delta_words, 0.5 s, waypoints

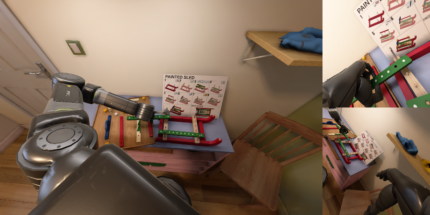R 600 249 91, 0 100 0, -35 0 94, 96, tips 15 -12 123, 21 106 124, 4 106 125, -13 107 122, -28 104 102. L -61 564 402, 0 100 1, 2 1 -100, 11, tips 18 -28 107, 18 -64 108, 6 -45 63, -10 -42 56, -22 -42 51. Base. Head 34 49. Camera 659, 0 75 66, 100 0 0

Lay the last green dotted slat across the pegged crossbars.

R right 1 down 1 tipaway 0 L right 142 up 23 near 7 cw 5 close 11t500494497i501506497m500501501r500500500l501501500 B500500500 E499500
